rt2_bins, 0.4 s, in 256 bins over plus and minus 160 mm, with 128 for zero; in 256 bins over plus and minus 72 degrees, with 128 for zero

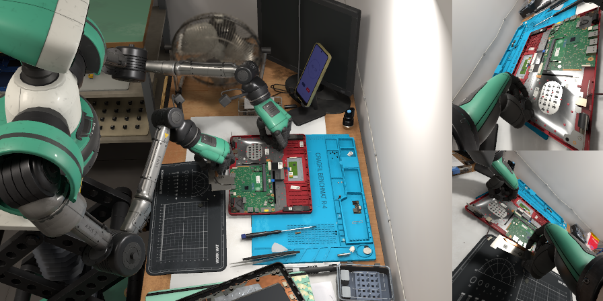R 390 97 69, -1 1 -100, 100 -1 -1, 0, tips 17 36 106, 19 54 109, 7 45 63, -10 42 56, -22 42 51. L 541 238 7, 1 0 -100, -67 75 -1, 2, tips 17 -35 106, 18 -59 108, 6 -44 74, -10 -40 66, -22 -39 60. Base. Camera 446 -1099 1246, -2 73 -68, 100 -3 -6

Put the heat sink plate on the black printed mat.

0 87 132 128 127 128 127 255 128 128 128 128 128 128 128 128 128 128 128 128 128 128 128 128 128 128 128 128 128 248 128 128 128 128 128 128 128 128 128 128 128 128 128 128 128 128 128 128
